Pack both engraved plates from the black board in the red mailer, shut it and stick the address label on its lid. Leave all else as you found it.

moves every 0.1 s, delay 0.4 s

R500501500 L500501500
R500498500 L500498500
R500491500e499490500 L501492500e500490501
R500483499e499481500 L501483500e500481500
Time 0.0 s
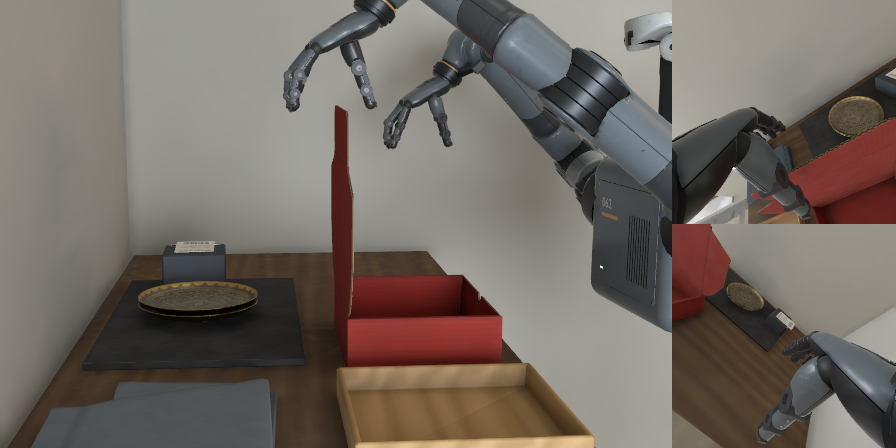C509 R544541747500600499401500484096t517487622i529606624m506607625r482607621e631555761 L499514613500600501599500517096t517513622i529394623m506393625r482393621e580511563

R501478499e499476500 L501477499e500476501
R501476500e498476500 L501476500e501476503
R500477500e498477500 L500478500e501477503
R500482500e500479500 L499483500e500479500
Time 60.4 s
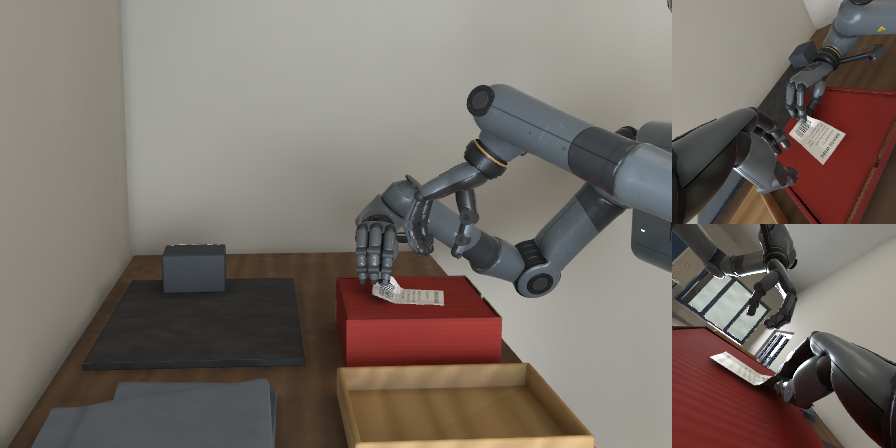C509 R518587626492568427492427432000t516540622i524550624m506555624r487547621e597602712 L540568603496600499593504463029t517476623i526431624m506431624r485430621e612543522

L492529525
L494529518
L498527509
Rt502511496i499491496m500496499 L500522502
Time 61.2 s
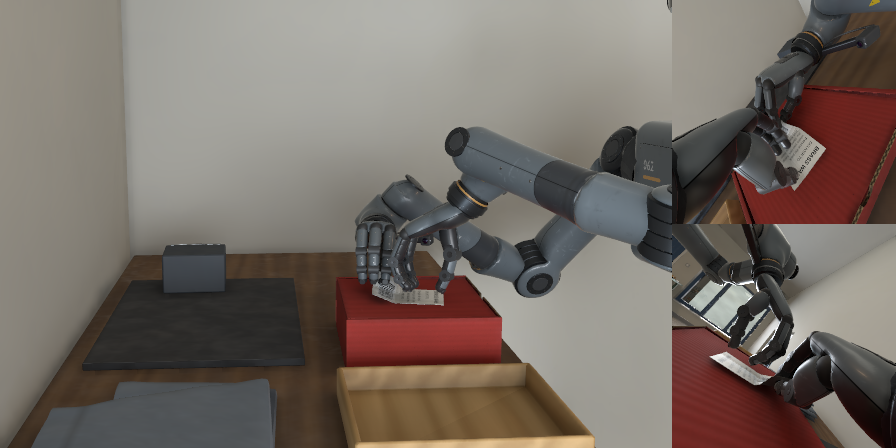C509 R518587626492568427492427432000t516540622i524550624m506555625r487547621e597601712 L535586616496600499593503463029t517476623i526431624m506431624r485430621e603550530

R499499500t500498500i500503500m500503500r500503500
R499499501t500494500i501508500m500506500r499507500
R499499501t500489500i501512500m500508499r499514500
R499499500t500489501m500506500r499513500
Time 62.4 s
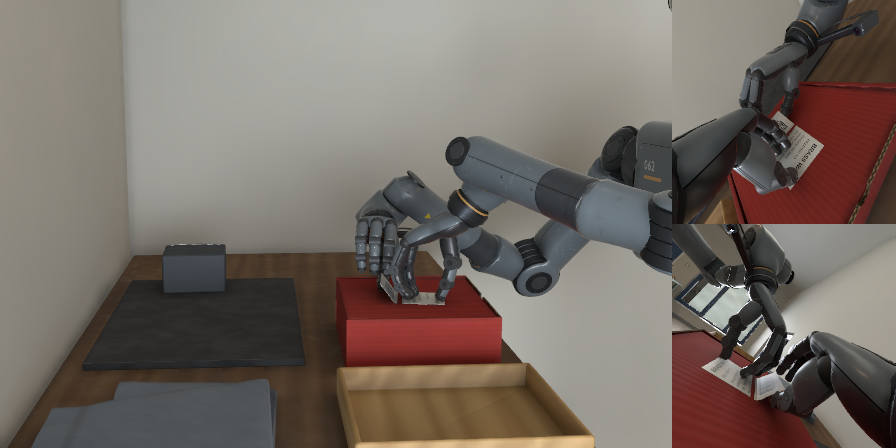C509 R519585626492568427492427432026t517523624i525566625m506566624r486565621e596601712 L535588616496600499593504463029t517476623i526430625m506431624r485430621e603551530

R497502503t501506500
R494501505
R492501508
R489498511 Lt501502500i500501500
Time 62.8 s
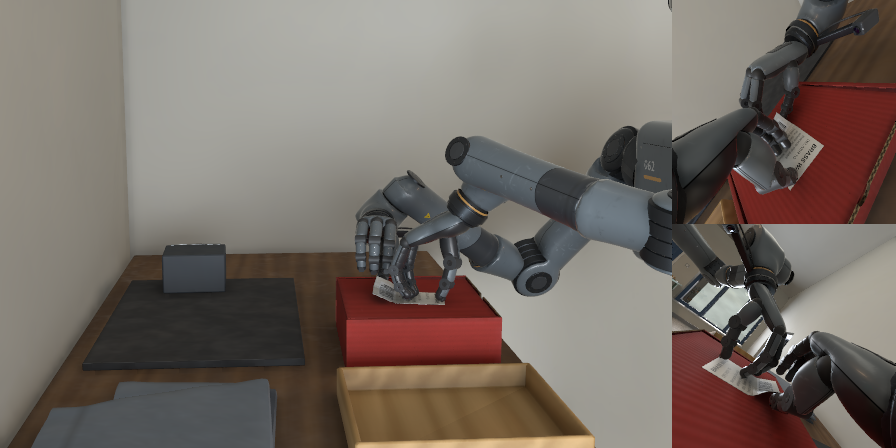C509 R518585627492568427492427432025t516524624i525566625m506566624r486565621e596601713 L535588616496600499593504463029t516476624i526430625m506431624r485430621e603551530

R487494513t500497500i500503500m500503500r500503500
R486490514t500492500i501508500m500508500r499509500
R486487514t500487500i501513500m500513500r499511501
R488487511t500488500i501512500m500512500r499512500
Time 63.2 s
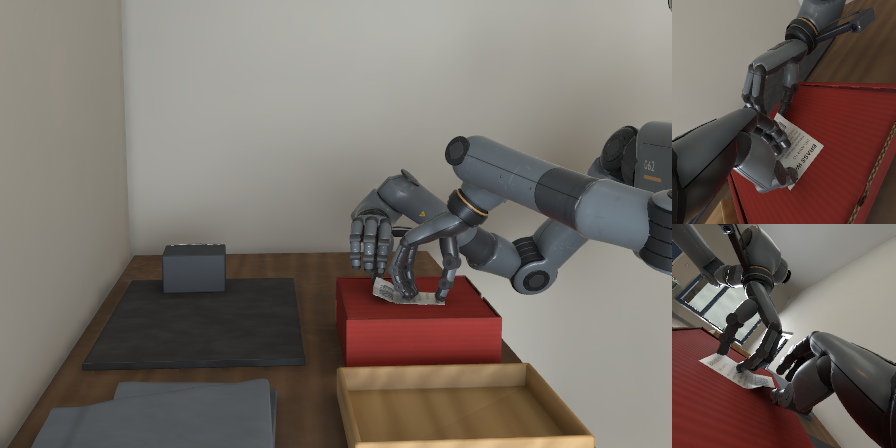C509 R516585629492568427492427432021t517528624i525566625m506566624r486565621e595600713 L535588616496600499593503463029t516476624i526430625m506431624r485430621e603551530

R491490508t500492500 Lt502502500
R495495505
hold
Lt502501501
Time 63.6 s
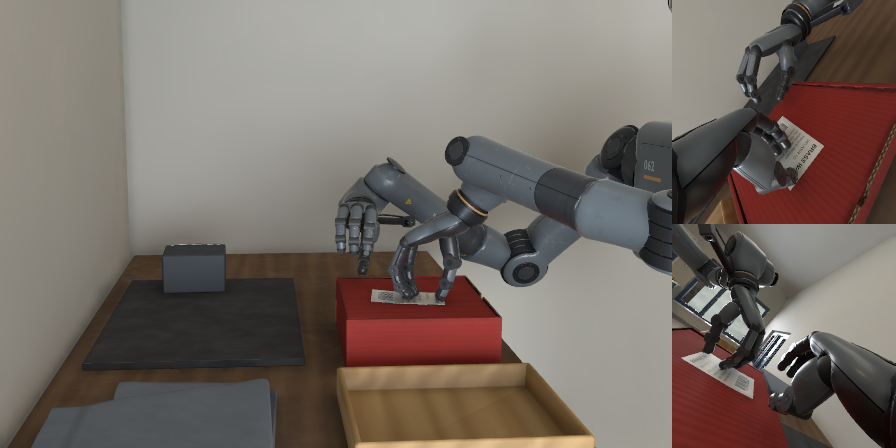C509 R510579636492568427492427432045t517516624i526578625m506578624r485577621e590595714 L535588616496600499593503463029t516476623i526431625m506431624r485430621e603551530

Li500499500
hold
hold
R499502499
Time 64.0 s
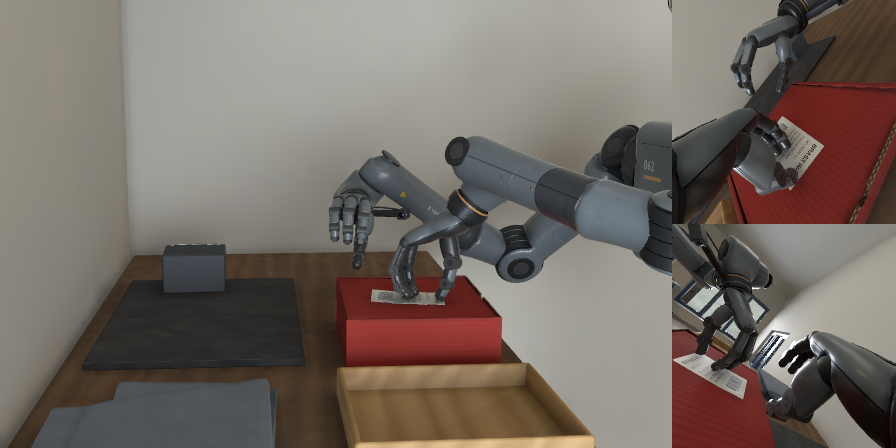C509 R509577637492568427492427432051t517513624i527581625m506581624r484581621e589594714 L535588616496600499593504463029t517476623i526431625m506431624r485430621e603551530

R499503499
R499502500
hold
Lt501502501
hold
R499501504t500495500i500505500m500505500r500505500 L500503501
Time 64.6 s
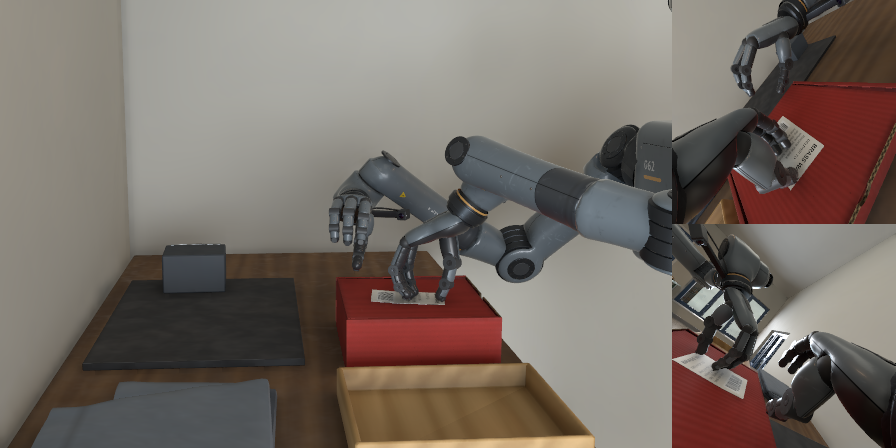C509 R509577637492568427492427432051t517513624i527581625m506581624r484581621e589594714 L535588616496600499593503463029t517476624i526430625m506431624r485430621e603551530

R499500511t500489500i501510500m500511500r499511500 L500500502
R499498523t500485500i501515500m500515500r499515500 L498497504t501502500
R499494536t500486500i502516500m500517500r499513500 L494496504
R499493543t500484498i501512499m500516500r499515500 L492499503t499499499
R499494545i501507499r499511500 L493507502
R499495539i500504499 L495509501
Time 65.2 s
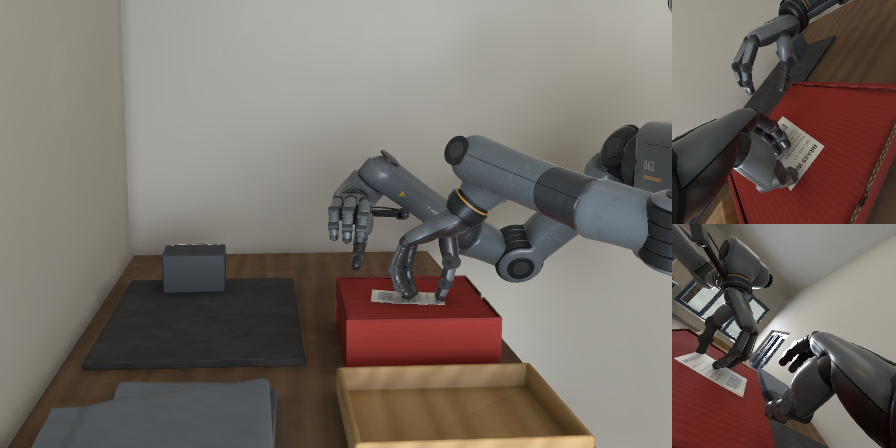C509 R508577639492568427492427432061t517508624i527586625m506586625r484586621e589594715 L535587617496600499593503463030t517477624i526430625m506431624r485430621e603551530

R499496527 L498504500
R499498515 L497501499
R499500506 L493496499t500498500e498501502
L490496500
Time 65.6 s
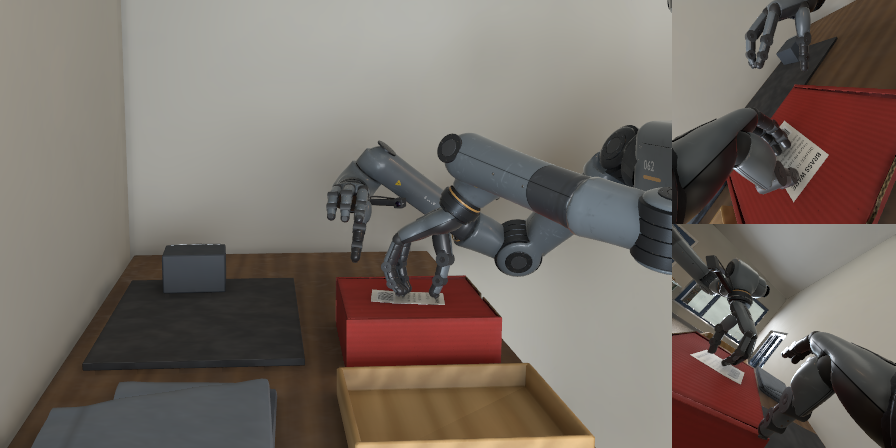C509 R508574656492568427492427432096t517489622i529601625m506606625r482605621e591592721 L532587618496600499593503463030t517477624i526430625m506431624r485430621e601551532

L489501501t500499500
L492506501
L496508500
L498504500
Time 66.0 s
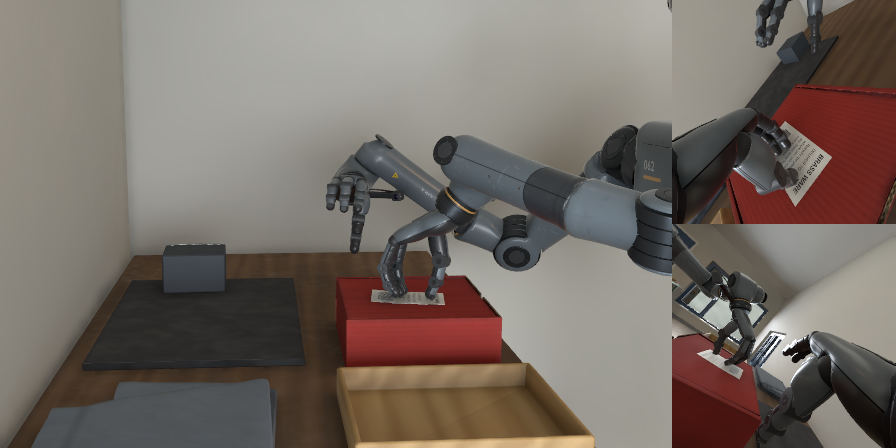C509 R508573664492568427492427432096t517487622i529606624m506607625r482607621e591591724 L531587618496600499593503463030t517477624i526430625m506431624r485430621e600551533

L497499500
L493496500
L489497501
L490502501
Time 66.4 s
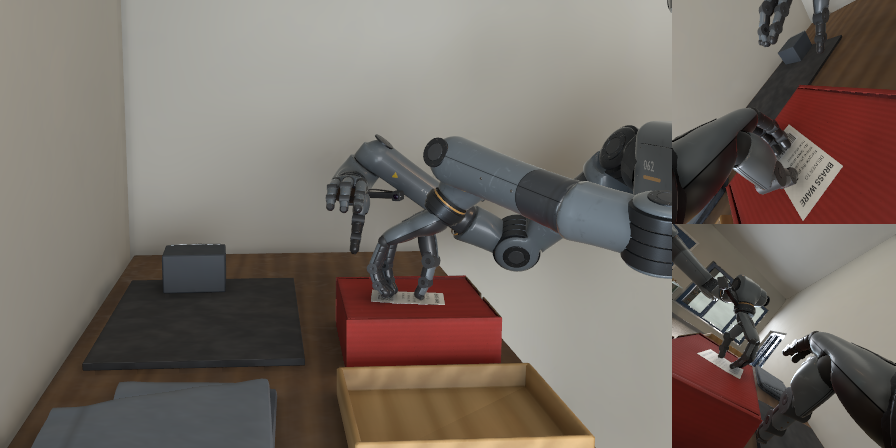C509 R508572664492568427492427432096t517487622i529606623m506607625r482607621e591591724 L527587618496600499593504463030t517476624i526430625m506431624r485430621e599552534

L494508500
L497507500
L499502500
L500495500
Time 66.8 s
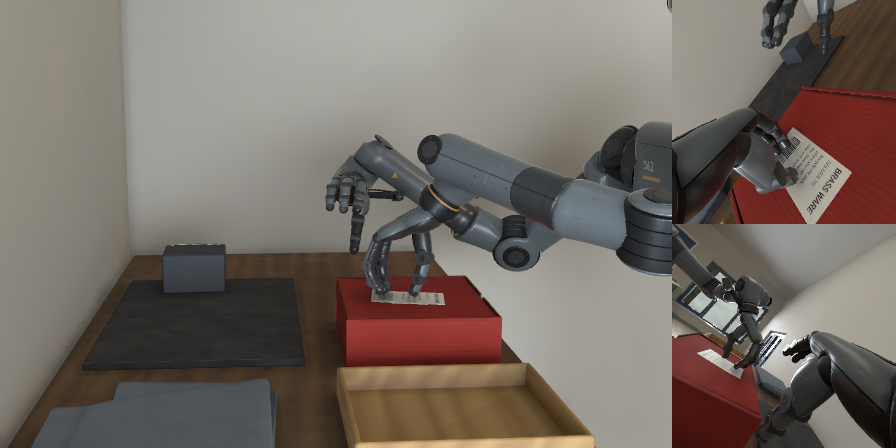C509 R508573664492568427492427432096t517487622i529606623m506607625r482607621e591591724 L524586619496600499593503463029t517476624i526430625m506431624r485430621e598552536

L500485500
L500481500
L500484500
L500490500
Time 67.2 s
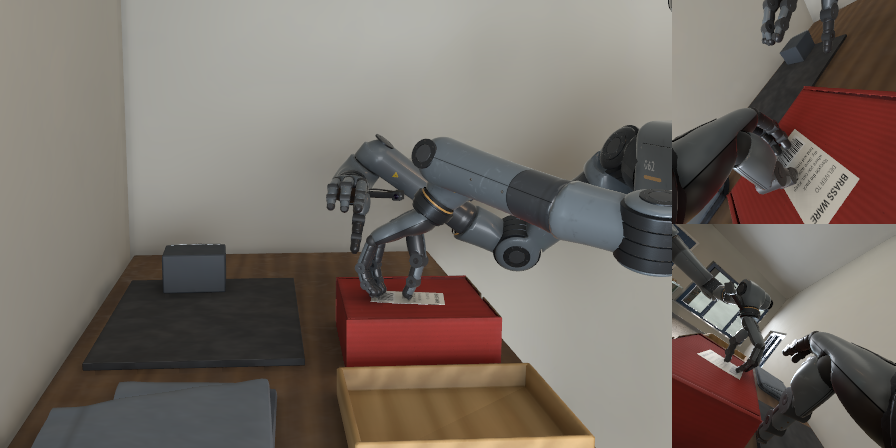C509 R508572664492568427492427432096t517487622i529606623m506607625r482607621e591591724 L523587619496600499593504463029t517476624i526431625m506431624r485430621e597552537

hold
hold
hold
hold
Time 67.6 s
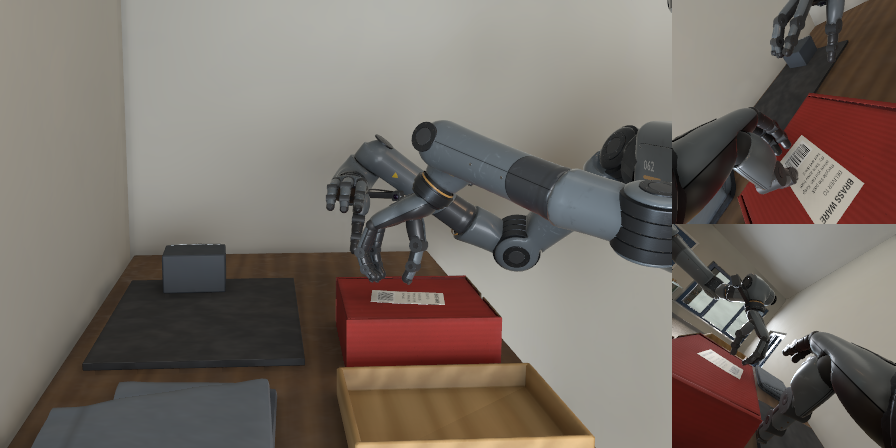C509 R508573664492568427492427432096t517487622i529606623m506607625r482607621e591591724 L523580619496600499593504463029t517476624i526430625m506431624r485430621e596549537

hold
hold
R501500500
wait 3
L503497494t500506500i501495500m500494500r499494500
L507493487t500512500i501489500m500489500r499489500
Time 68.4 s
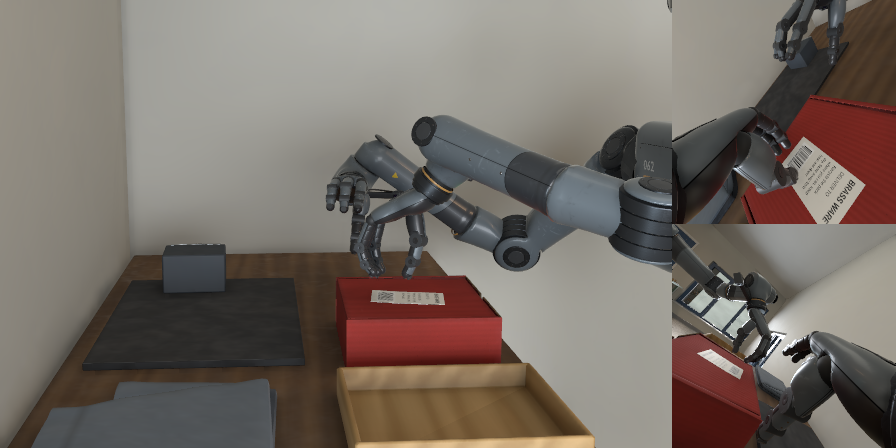C509 R508572664492568427492427432096t517487622i529606623m506607625r482607621e591591724 L522579619496600499593504463029t517476624i526430625m506431624r485430621e596548537

L512487477t500516500i501485500m500485500r499485500
L516482469t500517500i502483500m500483500r498483500
L518478463t500518500i502484500m500482500r499484500
R500501500 L519477461t500517500i502483500m500482500r499484500
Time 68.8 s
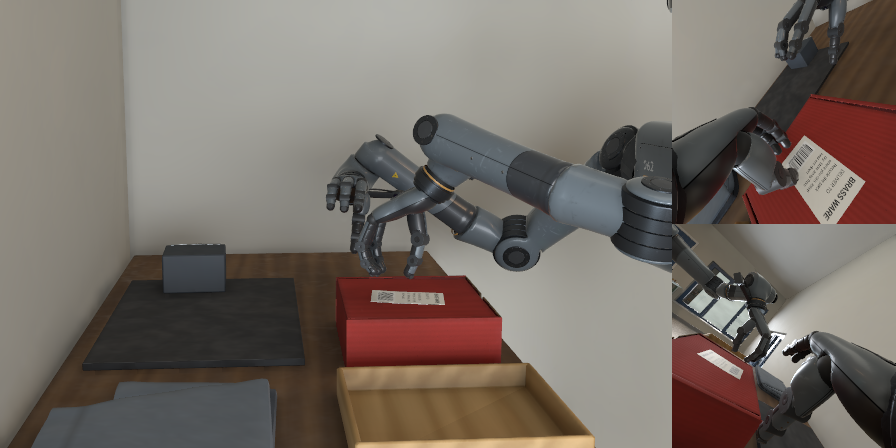C509 R508572664492568427492427432096t517487622i529606623m506607625r482607621e591591724 L524578616496600499593504463040t517481624i526425625m506425624r485425621e598548535

L519478463t500515498i501486499m500485500r499487500
L518480466i501492498
L513485474r499494499e521495487
L508491483
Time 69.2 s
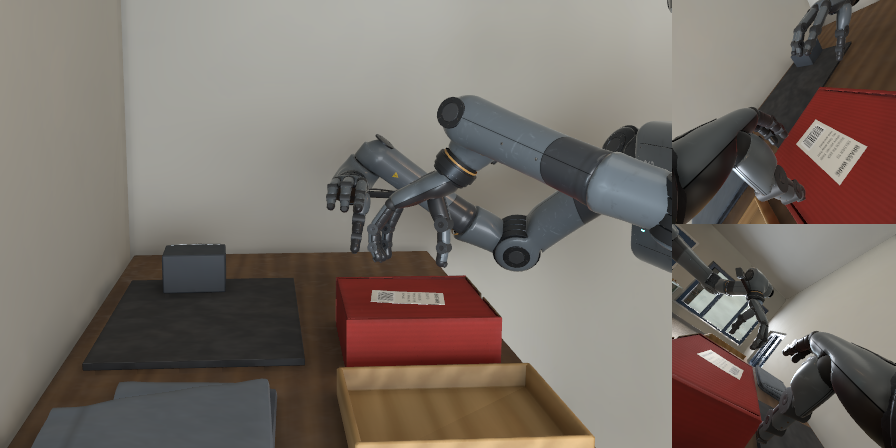C509 R508572664492568427492427432096t517487622i529606623m506607625r482607621e591591724 L530570603495600499593504463079t517501624i528406625m506405625r483406622e606545527

L503496492m500499500
hold
hold
hold
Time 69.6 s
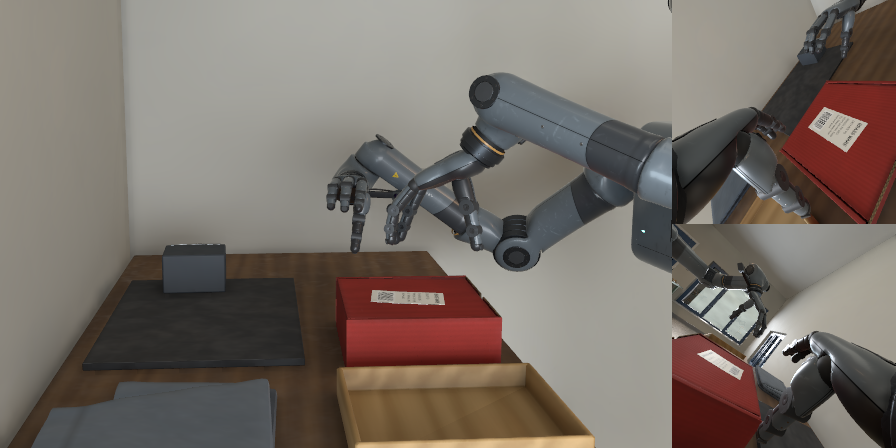C509 R508572664492568427492427432096t517487622i529606623m506607625r482607621e591591724 L537562590495600499593504463096t517512622i529395623m506394625r482394621e618541519

hold
hold
hold
hold
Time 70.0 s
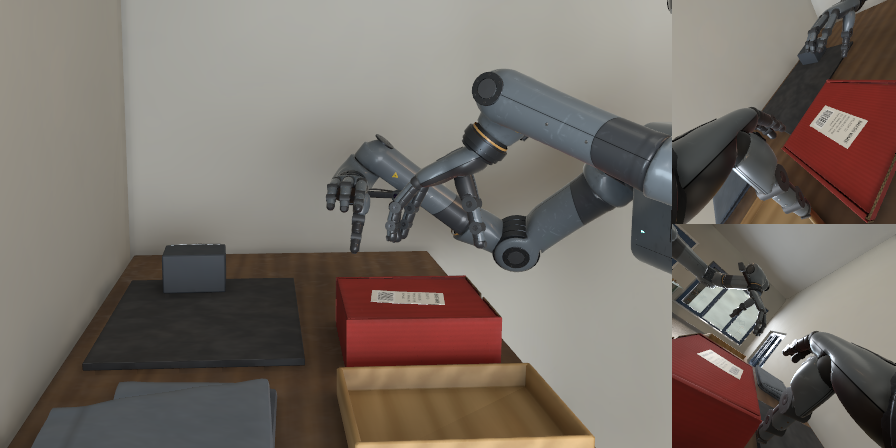C509 R508572664492568427492427432096t517487622i529606623m506607625r482607621e591591724 L537561589495600499593504463096t517512622i529394623m506393625r482393621e619541518

hold
hold
hold
hold
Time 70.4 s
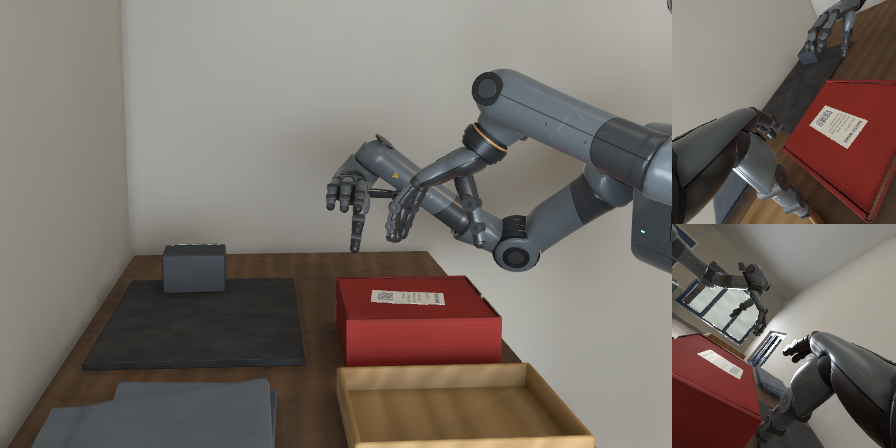C509 R508572664492568427492427432096t517487622i529606623m506607625r482607621e591591724 L537561589496600499593504463096t517512622i529394623m506393625r482393621e619541518

hold
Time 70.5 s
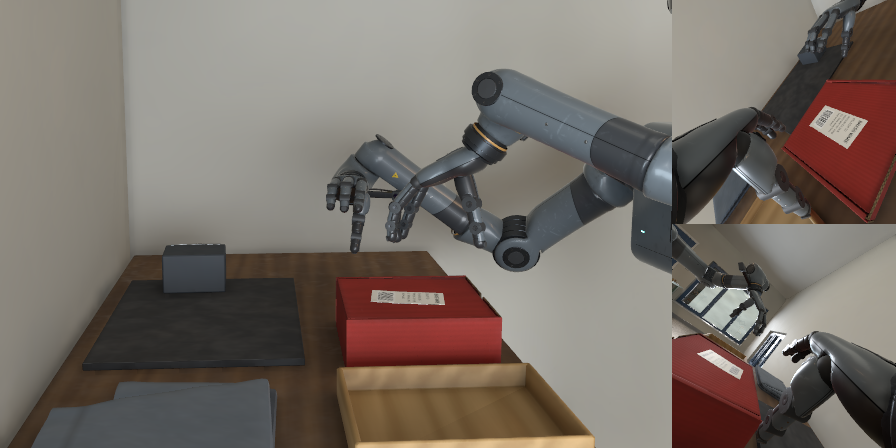C509 R508572664492568427492427432096t517487622i529606623m506607625r482607621e591591724 L537561589496600499593504463096t517512622i529394623m506393625r482393621e619541518

hold
hold
hold
hold
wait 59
done
